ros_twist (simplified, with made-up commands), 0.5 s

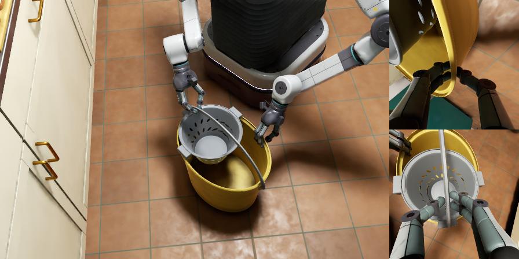R 592 132 380, 25 55 -80, 97 -20 17, 7, tips 0 -26 145, 12 -1 146, -12 -1 146. L 475 372 271, 52 8 -85, -80 40 -45, 1, tips 0 8 145, 12 -10 147, -12 -11 147. Camera 1177 786 1645, -35 -40 -85, -69 72 -5

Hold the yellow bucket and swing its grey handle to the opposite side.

right_twist: {linear: {x: 0.042, y: -0.009, z: -0.009}, angular: {x: 0.07, y: 0.23, z: -0.24}}
right_gripper: {position: 0.005}
right_thumb: {thumb_x: 0.000, thumb_y: 0.000, thumb_z: 0.000}
right_index: {index_x: 0.000, index_y: -0.002, index_z: 0.001}
right_middle: {middle_x: 0.000, middle_y: 0.000, middle_z: 0.000}
left_twist: {linear: {x: 0.000, y: 0.000, z: 0.000}, angular: {x: 0.00, y: 0.00, z: 0.00}}
left_gripper: {position: 0.000}
left_thumb: {thumb_x: 0.000, thumb_y: 0.000, thumb_z: 0.000}
left_index: {index_x: 0.000, index_y: 0.000, index_z: 0.000}
left_middle: {middle_x: 0.000, middle_y: 0.000, middle_z: 0.000}
